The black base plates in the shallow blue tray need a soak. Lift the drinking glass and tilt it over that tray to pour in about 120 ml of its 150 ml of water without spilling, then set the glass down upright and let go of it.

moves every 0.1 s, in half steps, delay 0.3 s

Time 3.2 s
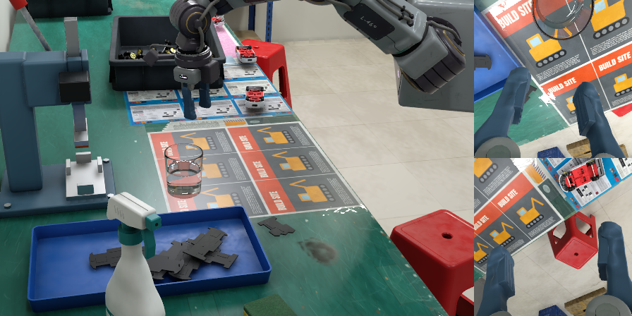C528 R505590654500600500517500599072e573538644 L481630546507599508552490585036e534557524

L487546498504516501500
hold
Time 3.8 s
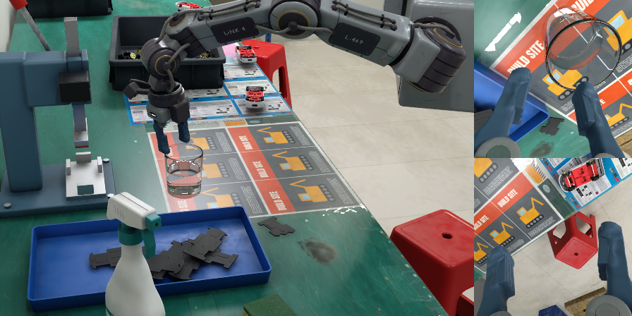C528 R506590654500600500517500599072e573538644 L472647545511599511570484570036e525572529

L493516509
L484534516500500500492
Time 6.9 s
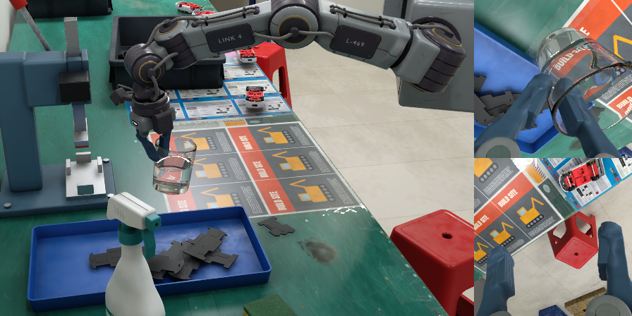C528 R506590654500600500517500599072e573538644 L465645527508599506580490559003e524575526

L451490397481524536500
L451494405482522538500
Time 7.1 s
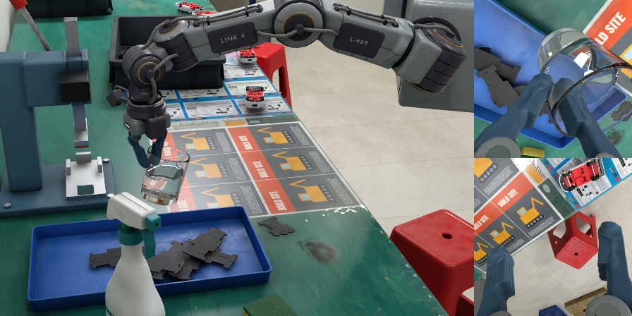C528 R506590654500600500517500599072e573538644 L462643516500600500585500553003e525574523

L454498412482520538500
L457502420484518538500e510504456
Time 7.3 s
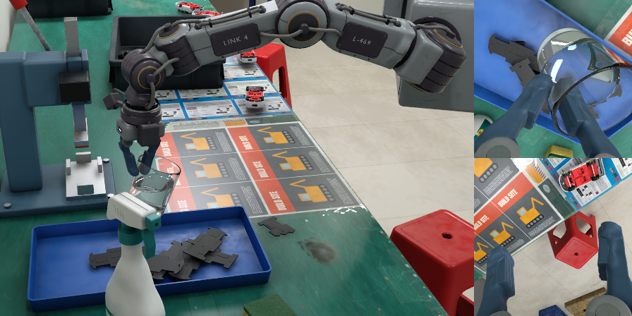C528 R506590654500600500517500599072e573538644 L459642508492600496587509548003e526573520

L465506436487516534500
L473506452490512527500
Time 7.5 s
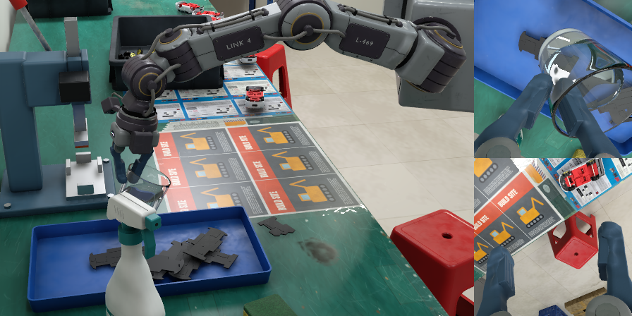C528 R506590654500600500517500599072e573538644 L454642498478597491589523539003e527573517

L484504472493508517500
hold
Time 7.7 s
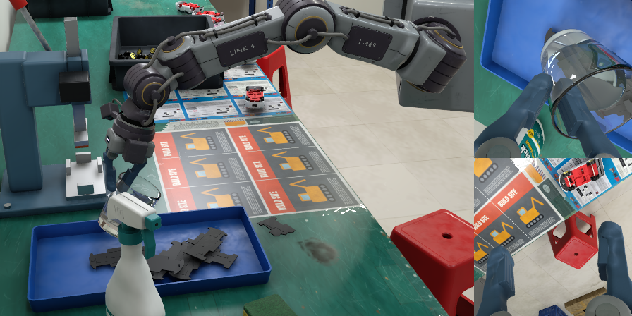C528 R506590654500600500517500599072e573538644 L450642491468594488588534533003e527573513

hold
hold
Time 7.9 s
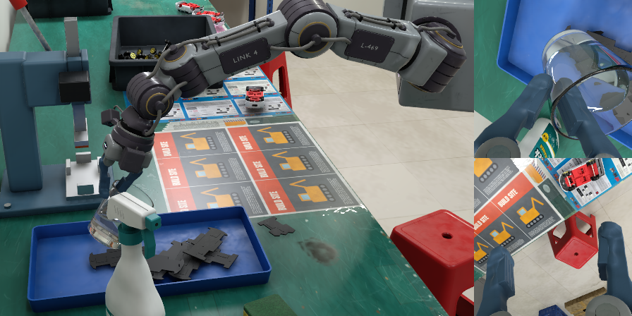C528 R506590654500600500517500599072e573538644 L448643488461591487586542529003e528574510

hold
hold
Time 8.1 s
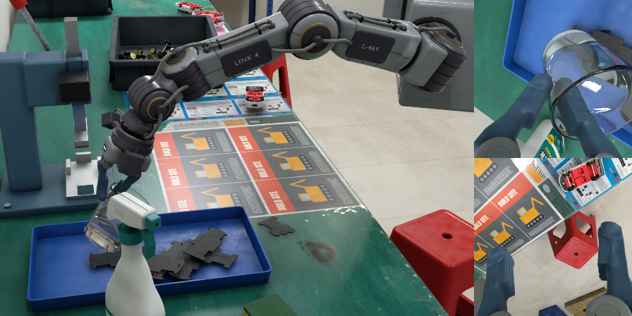C528 R506590654500600500517500599072e573538644 L448644487458590486585544528003e528574509

hold
hold
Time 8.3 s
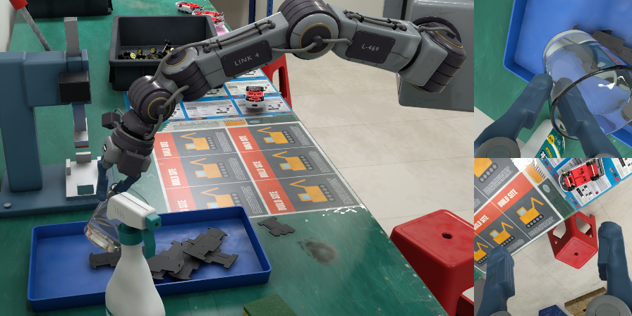C528 R506590654500600500517500599072e573538644 L448644487458590486585544528003e528574509

hold
hold
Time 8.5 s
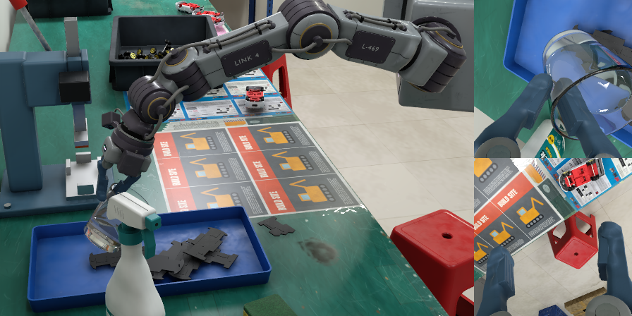C528 R506590654500600500517500599072e573538644 L448644487458590486585544528003e528574509

L500498500497500510500
L502500499494500519500
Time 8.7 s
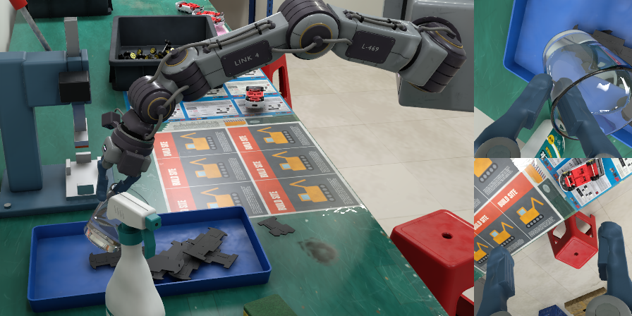C528 R506590654500600500517500599072e573538644 L448644487458590486585544528003e528574509

L504502501490500531500
L507504502488500538500
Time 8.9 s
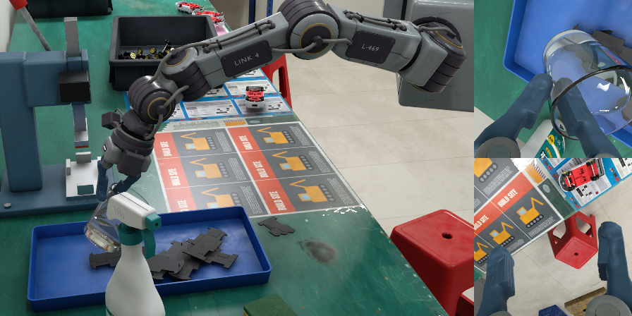C528 R506590654500600500517500599072e573538644 L448644487458590486585544528003e528574509

L508502504488500538500
L510500503489500536500
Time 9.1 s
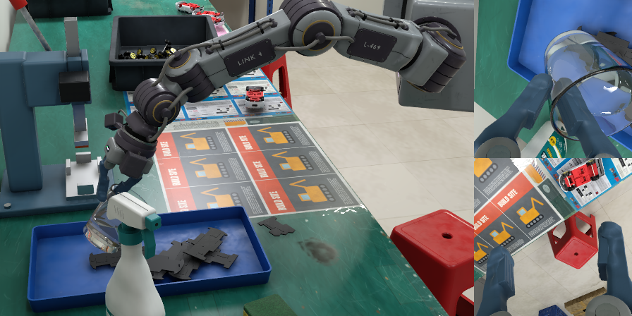C528 R506590654500600500517500599072e573538644 L448644486452587484582550527003e529572508

L510498503490500531500
L508498504491500529500
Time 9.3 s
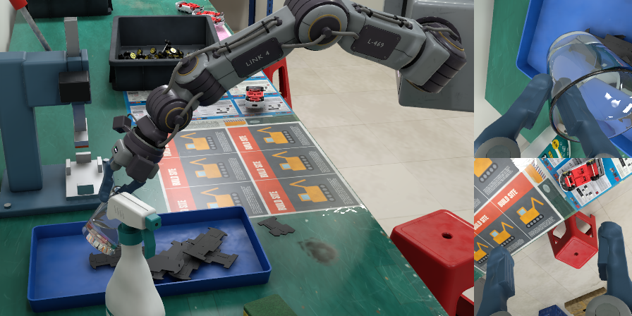C528 R506590654500600500517500599072e573538644 L448644487443580481576560525003e531569507

L508498504493500528500
L507500502493500528500e505504485
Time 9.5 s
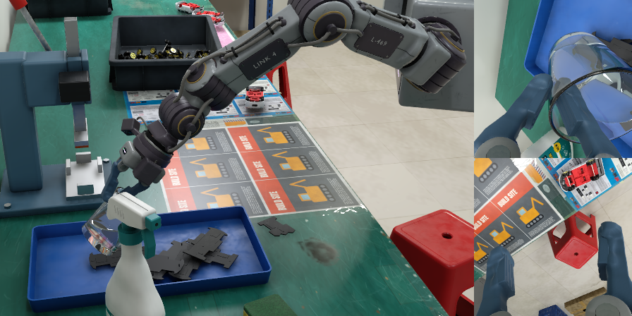C528 R506590654500600500517500599072e573538644 L449645487435573479569568523003e533567505

L507500502491500529500
L507502502491500529500
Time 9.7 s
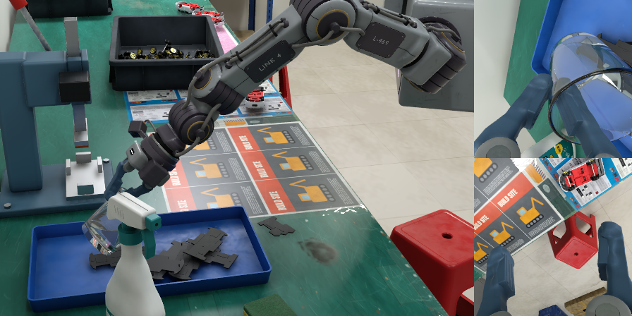C528 R506590654500600500517500599072e573538644 L450645487429567477563574521003e533566504

L508502504491500529500
L510504503491500529500
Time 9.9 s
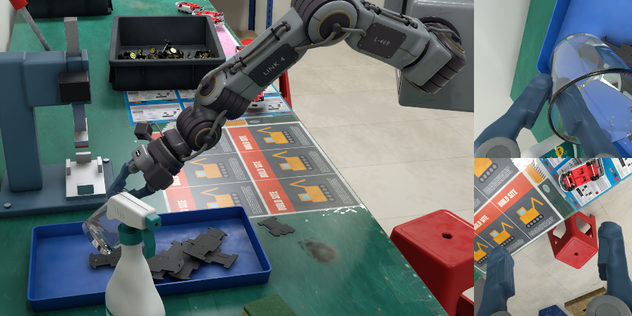C528 R506590654500600500517500599072e573538644 L451645487425562476559578520003e534567503

L511504502491500529500
L511504502491500529500
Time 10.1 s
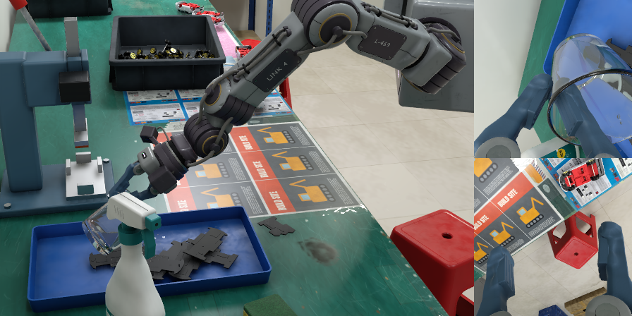C528 R506590654500600500517500599072e573538644 L451645488419553474550585517003e534567503

L511504500490500527500
L511506502490500527500
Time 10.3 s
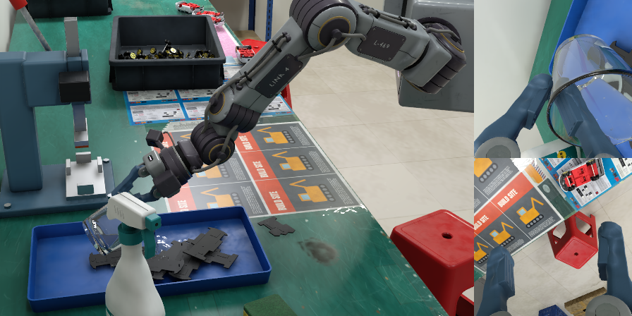C528 R506590654500600500517500599072e573538644 L452645488416547473545588515003e534568502

L510506503491500529500
L510506505491500529500
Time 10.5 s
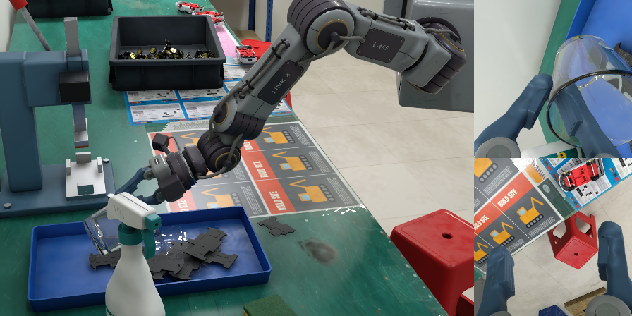C528 R506590654500600500517500599072e573538644 L453646488412538471536593512003e533570502

L510506503490500527500
L510506503493500522500
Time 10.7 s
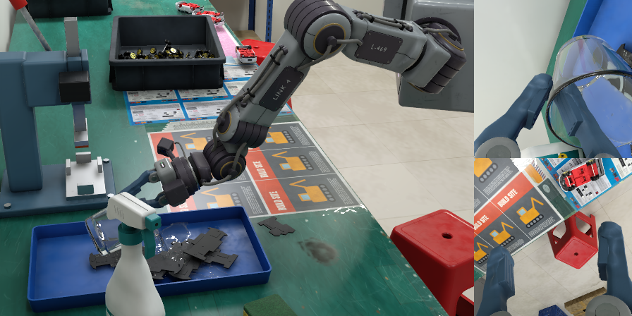C528 R506590654500600500517500599072e573538644 L454646488410532471530595510003e532572503

L504504501495500515500
hold
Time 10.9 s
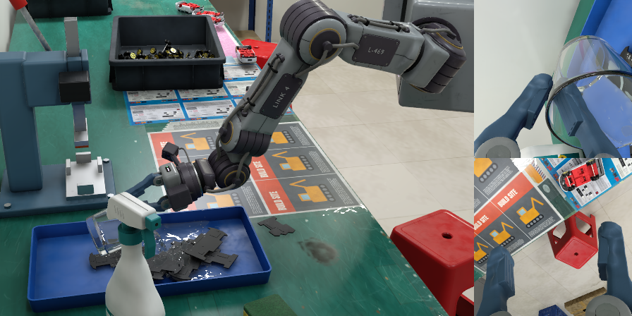C528 R506590654500600500517500599072e573538644 L455647489407522470520598507003e530575503

L500500500
L500498500
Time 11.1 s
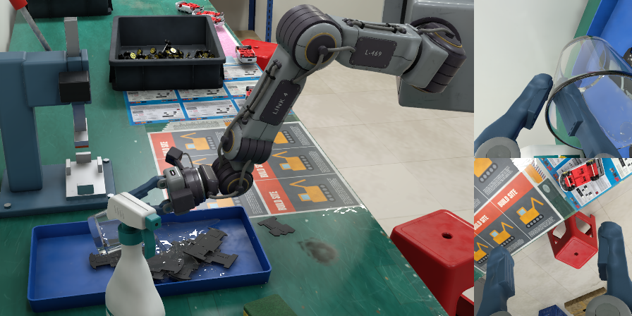C528 R506590654500600500517500599072e573538644 L456648489406516469516599505003e529577505

hold
L497498499500500500500
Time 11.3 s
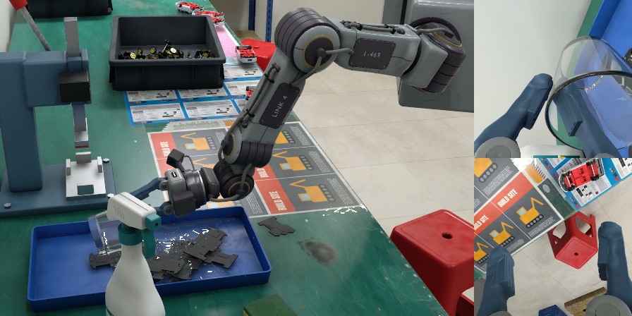C528 R506590654500600500517500599072e573538644 L456648489406514469513599504003e529579505

L492494496503500490500
L485488495507500476500e518470479
